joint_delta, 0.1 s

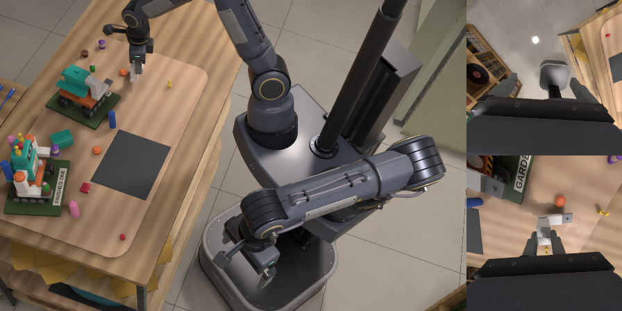R joints 33 21 -30 101 0 43 -25, 266 -556 952, 0 0 -100, -57 -82 0, 25. L joints -13 20 0 79 -20 86 16, 474 198 1190, 0 0 -100, 0 -100 0, 110. Torso joints 579. Base. Camera 860 433 2237, -42 -36 -83, -79 60 13

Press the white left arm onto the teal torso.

R489536498384516587556475 B500500500
